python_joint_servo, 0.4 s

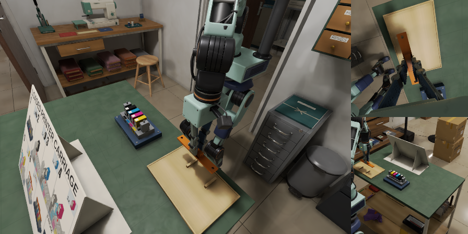R joints -26 43 10 90 -9 47 -49, 498 300 125, 2 1 -100, 100 -3 2, 15. Torso joints 418. Base. Camera 771 513 530, -49 -58 -65, -78 62 4
arm.servo_j([-0.449, 0.752, 0.173, 1.564, -0.163, 0.823, -0.857])
arm.gripper.move(0.015)
torso.move(0.418)
base.move(0.000, 0.000, 0.000)

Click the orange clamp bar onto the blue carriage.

arm.servo_j([-0.248, 0.649, 0.187, 1.673, -0.150, 0.824, -1.043])
arm.gripper.move(0.000)
